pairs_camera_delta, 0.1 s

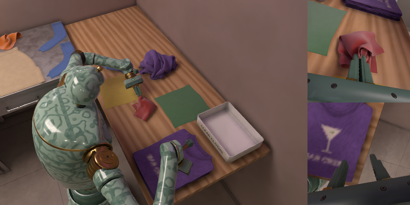R 120 286 1058, 27 52 81, 82 31 -47, 50. L -85 -41 1519, 42 90 -10, -88 38 -28, 3. Base. Camera 1984, -3 -64 -77

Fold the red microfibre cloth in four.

R: position x=+0 y=+0 z=+0 | L: position x=-3 y=-9 z=+8 rotation rx=-2.5 ry=+1.3 rz=-1.0 grip=-1 | base forward=+0 left=+0 turn_left=+0.0
